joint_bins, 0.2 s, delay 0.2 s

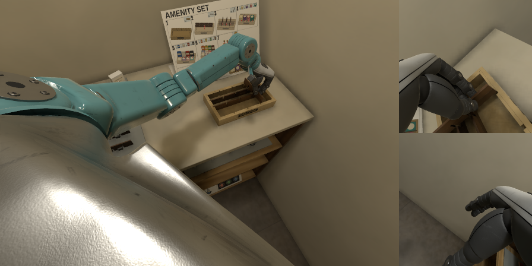R joints -45 -6 13 104 -12 -20 28, 138 -321 682, 0 0 -100, 88 -48 0, 96, tips 15 -12 123, 21 106 124, 4 106 125. L joints 51 17 -27 61 43 -64 -16, 632 191 923, -1 -4 -100, -87 49 -1, 0, tips 15 -38 124, 23 -53 125, 6 -52 125. Torso joints 378. Base. Head 40 58. Camera 98 44 1419, 40 34 -85, 65 -76 0

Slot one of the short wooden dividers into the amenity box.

128 128 128 128 128 128 128 255 128 128 128 128 128 128 128 128 128 128 128 128 126 129 129 124 0 128 128 128 128 128 128 128 128 128 128 128 128 128 128 128
